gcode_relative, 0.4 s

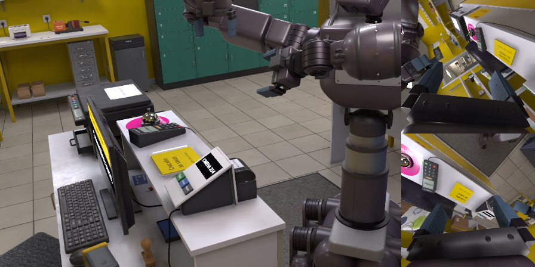R 338 -423 371, 0 0 -100, 0 100 0, 94. L 444 -233 274, -40 -83 -38, 66 2 -75, 94. Camera 1548 103 585, -83 -42 -38, -42 91 -8

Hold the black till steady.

T2 G91 G1 X31.7 Y-26.9 Z-16.3 A12.9 B33.8 C30.3 S94.0
